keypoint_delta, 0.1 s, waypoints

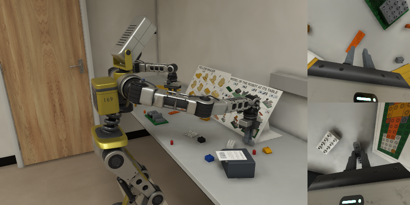R 465 614 1176, 0 100 0, 83 0 55, 14. L 112 532 1685, 0 100 0, -83 0 56, 24. Base. Camera 644, -1 32 95, 100 4 0

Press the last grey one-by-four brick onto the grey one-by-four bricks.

R435478548514499506485499497 L499500500502500500501500500 B500500500
